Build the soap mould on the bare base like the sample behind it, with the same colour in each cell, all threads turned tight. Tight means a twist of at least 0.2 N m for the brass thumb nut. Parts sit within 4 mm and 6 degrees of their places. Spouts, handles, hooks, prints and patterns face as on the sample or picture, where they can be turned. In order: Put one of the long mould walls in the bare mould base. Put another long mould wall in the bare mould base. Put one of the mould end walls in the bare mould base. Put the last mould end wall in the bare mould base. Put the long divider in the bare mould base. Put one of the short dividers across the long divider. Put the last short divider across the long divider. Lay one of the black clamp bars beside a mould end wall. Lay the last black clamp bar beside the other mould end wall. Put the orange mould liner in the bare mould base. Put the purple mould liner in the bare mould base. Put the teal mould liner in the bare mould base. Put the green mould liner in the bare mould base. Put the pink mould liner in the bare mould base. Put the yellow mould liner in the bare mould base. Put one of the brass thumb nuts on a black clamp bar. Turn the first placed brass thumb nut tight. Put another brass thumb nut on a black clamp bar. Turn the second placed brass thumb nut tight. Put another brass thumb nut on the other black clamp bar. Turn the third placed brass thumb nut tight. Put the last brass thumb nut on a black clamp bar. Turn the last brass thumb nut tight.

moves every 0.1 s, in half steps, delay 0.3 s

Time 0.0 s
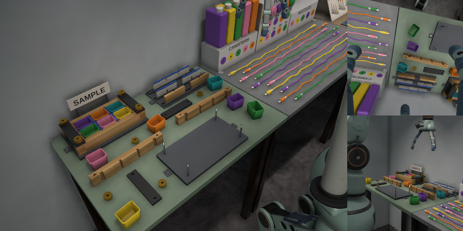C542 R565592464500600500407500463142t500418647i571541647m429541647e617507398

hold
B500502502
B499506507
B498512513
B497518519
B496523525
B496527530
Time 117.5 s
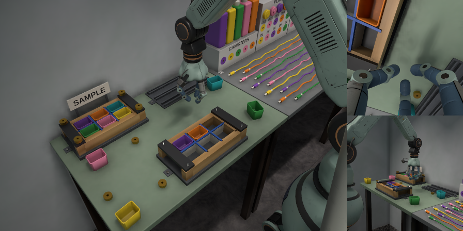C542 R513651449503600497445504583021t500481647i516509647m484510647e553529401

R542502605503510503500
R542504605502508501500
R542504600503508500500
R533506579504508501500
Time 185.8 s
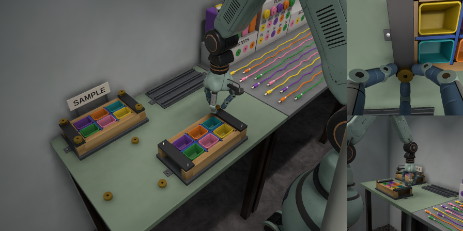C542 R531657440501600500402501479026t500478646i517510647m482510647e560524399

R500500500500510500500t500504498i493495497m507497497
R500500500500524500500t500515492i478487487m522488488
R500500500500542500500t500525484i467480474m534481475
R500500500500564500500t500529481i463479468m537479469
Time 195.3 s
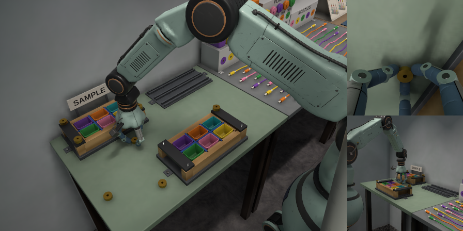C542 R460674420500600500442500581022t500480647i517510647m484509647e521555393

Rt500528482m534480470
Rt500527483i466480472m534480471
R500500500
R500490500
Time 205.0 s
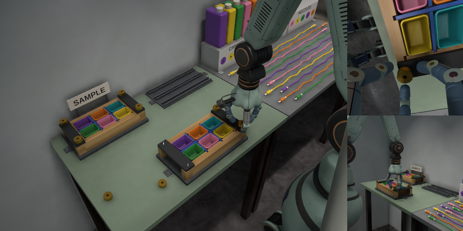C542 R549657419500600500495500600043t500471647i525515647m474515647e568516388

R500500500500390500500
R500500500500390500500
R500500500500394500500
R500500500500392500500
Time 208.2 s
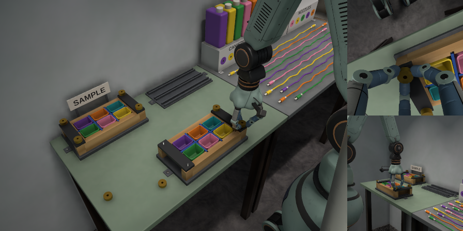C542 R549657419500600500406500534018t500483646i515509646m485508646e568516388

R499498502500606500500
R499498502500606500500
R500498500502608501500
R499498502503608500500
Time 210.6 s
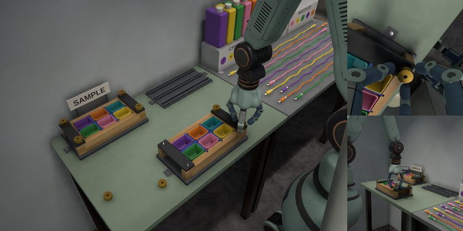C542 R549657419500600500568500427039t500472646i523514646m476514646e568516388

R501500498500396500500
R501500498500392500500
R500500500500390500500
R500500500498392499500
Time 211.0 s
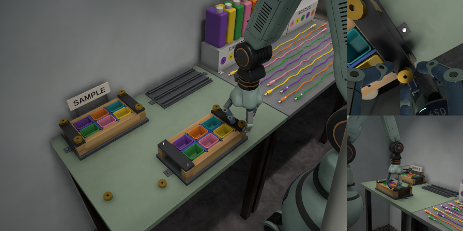C542 R549657419500600500596500472043t500471647i525515646m475515646e568516388

R500500500498390499500
R500500500500390500500
R500500500499390502500
R500500500499390502500
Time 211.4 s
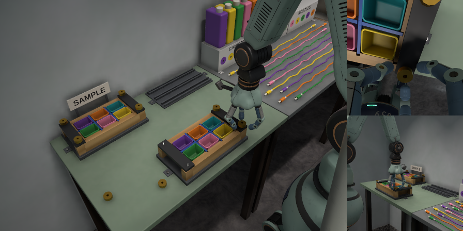C542 R549657419501600500585499552043t500471647i526515646m475515646e568516388

R500500500500388500500
R500500500500388500500
R500500500500390500500
R500500500500392500500
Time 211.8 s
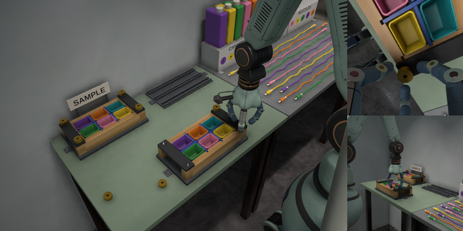C542 R549657419500600500518500598043t500471647i526515646m475515646e568516388

R500500500500390500500
R500500500498388499500
R500500500498390499500
R499500502500390500500
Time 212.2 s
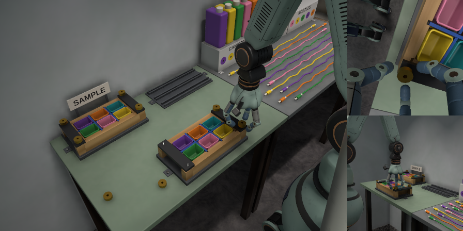C542 R549657419500600500439500579043t500471647i526515646m475515646e569516388

R500500500500390500500
R500500500500390500500
R500500500500392500500
R500500500500390500500t500505500i496498500m503498500
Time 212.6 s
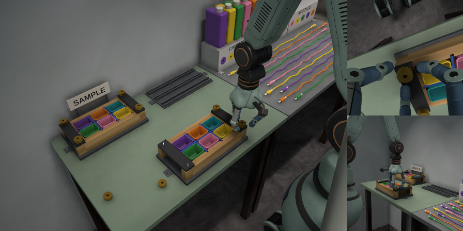C542 R549657419500600499400500507043t500471647i526515646m475515646e568516388

R500500500500390500500
R500500500500390500500t500505500i496498500m503498500
R500500500500390500500t500505500i496498500m503498500
R500500500500392500500t500505500i496498500m503498500
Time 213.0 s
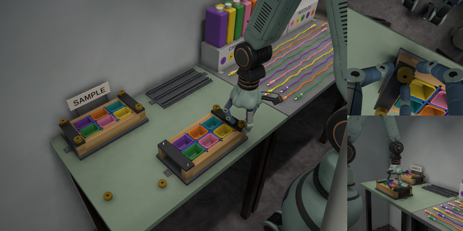C542 R549657419500600500427500431039t500473647i524514647m476514646e568516388

R500500500500404500500t500505500i496497500m503498500
R500500500500422500500t500505500i496497500m503498500
R500500500500454500500t500500499i496497500m503498500
Rt500499500i496498500m503498501
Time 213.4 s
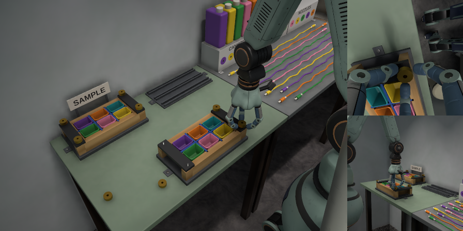C542 R549657419501600500501500400028t500479647i519511647m479512646e568516388

R500500500500506500500i500500499m503498501
R500500500500518500500i500500499m504498500
R500500500500538500500t500501499i498499499m502499499
R500500500500558500500t500512495i484491493m514491492
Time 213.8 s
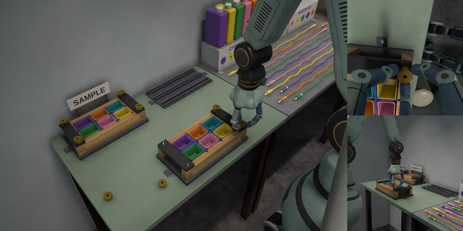C542 R549657419501600500528500404024t500480647i517510647m482510647e568516388

R500500500500582500500t500521489i473485483m525484482
R499500502500600500500t500522488i472484481m527483481
R499500502500606500500t500523488i471484480m528483480
R499500502500608500500t500525486i468482476m530482477
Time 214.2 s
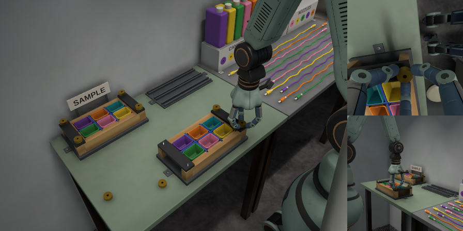C542 R549657419501600500494500400020t500481646i515508646m485510646e568516388

R500500500500610500500t500527484i465481472m533480473
R500498500501608498500t500528482i464480470m534479471
R500498500501608498500
R500500500502608501500
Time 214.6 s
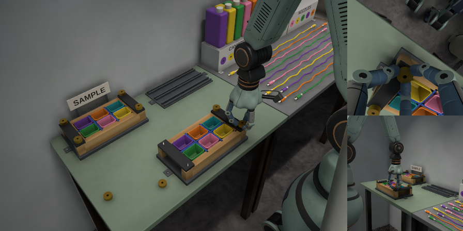C542 R549657419500600499424500435018t500482646i515508646m486509646e568516388

R500498500502610501500
R500498500500610500500
R500498500500606500500
R500498500500608500500
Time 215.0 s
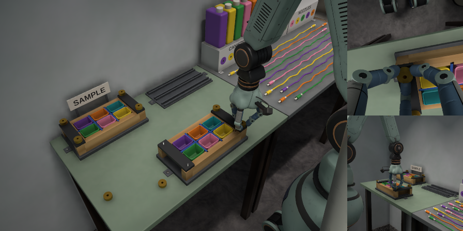C542 R549657419500600500401500512018t500483645i515508646m486509646e568516388

R500498500500608500500
R500498500500608500500
R500498500500606500500
R500498500500608500500
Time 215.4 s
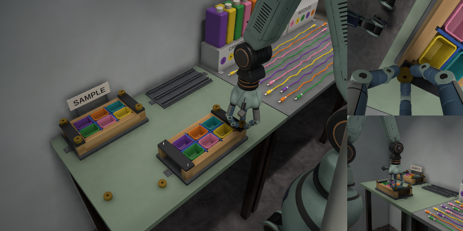C542 R549657419501600500442501581018t500483645i515508646m486509646e568516388

R500498500500610500500
R500498500500608500500
R500498500500606500500i464481469
R500498500500608500500
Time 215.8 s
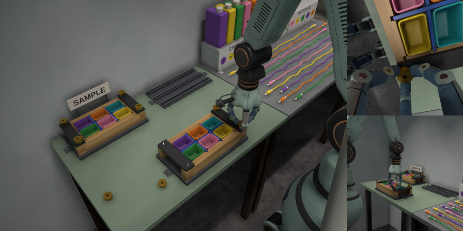C542 R549657419500600499520501598018t500483645i515508646m486509646e568516388

R500498500501608498500
R498498499501608498500
R498498499500610500500
R500498500502608501500
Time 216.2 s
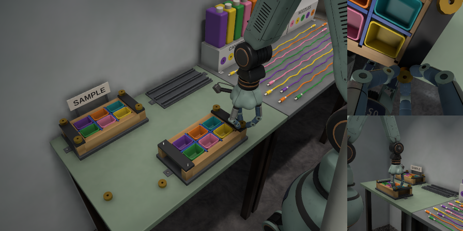C542 R549657419500600499585500553018t500483645i514509646m485509646e568516388

R500498500502608501500
R498498499500604500500t500521488i471484479m528483480
R498498499500580500500t500507497i489494495m510494495
R498498499500556500500t500499500i501500500m499500500
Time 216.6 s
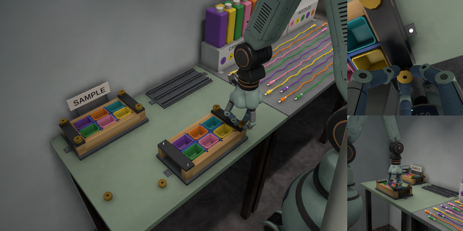C542 R549657419500600500596500473018t500483645i514509646m485509646e568516388

R498498499500530500500t500497500i502501500m497501500
Rt500496500i503502500m496502500
Rt500493500i506504499m493503500
Rt500495500i506504499
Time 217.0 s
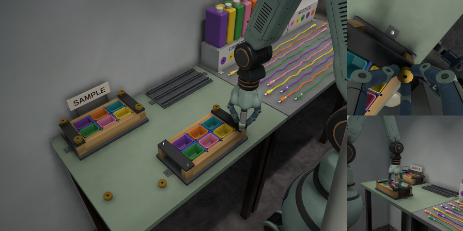C542 R549657419500600500569499427022t500481646i517509647m484511647e568516388

Rt500497501i504503500m497501500
R502500501500492500500t500496501i504503501m496502500
R502500501500478500500
R501502498500456500500t500497500i502501500
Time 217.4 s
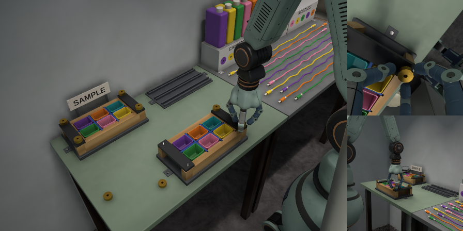C542 R549657419500600500568499427035t500474646i522513646m478513646e568516388

R501502498500426500500
R500500500500404500500
R500500500500394500500
R500500500500392500500
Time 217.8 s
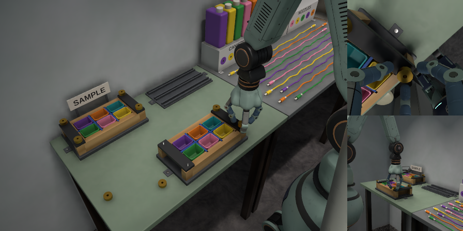C542 R549657419500600500584500446042t500471647i525515647m475515646e568516388

R500500500500390500500
R500500500500390500500
R500500500498392499500
R500500500498390499500
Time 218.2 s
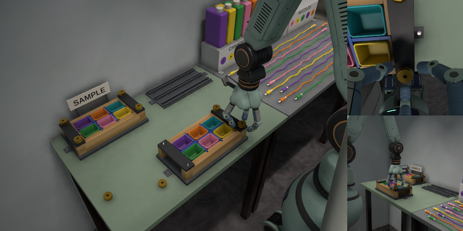C542 R549657419500600500597500523043t500470646i525515646m475515646e568516388

R500500500500390500500
R500500500499390502500
R500500500499390502500
R500500500500390500500
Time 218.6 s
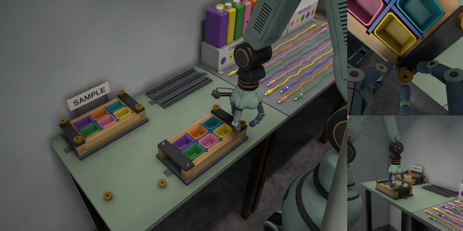C542 R549657419501600500549500587043t500470646i525515646m474515646e568516388

R500500500500390500500
R500500500500390500500
R500500500500390500500
R500500500500390500500
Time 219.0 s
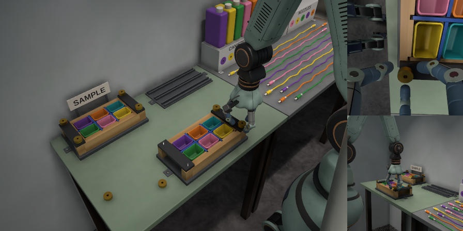C542 R549657419500600500468500595043t500470646i525515646m474515646e568516388

R500500500500392500500
R500500500500390500500
R500500500500388500500
R500500500500392500500
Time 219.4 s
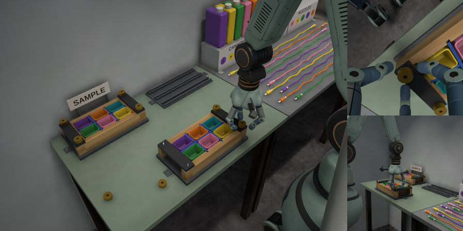C542 R549657419500600500408500540043t500470646i525515646m474515646e568516388

R500500500500390500500
R500500500501390498500t500505500i496497500m504497500
R500500500501390498500
R500500500500388500500t500505500m504497500
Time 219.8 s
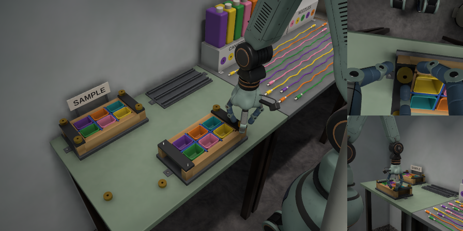C542 R549657419500600499409500459043t500470646i525515646m474515646e568516388

R500500500500392500500t500505500i496498500m504498500
R500500500500398500500t500505500i496498500m504498500
R500500500500410500500t500505500i496498500m504498500
R500500500500434500500t500505500i496498500m504498500
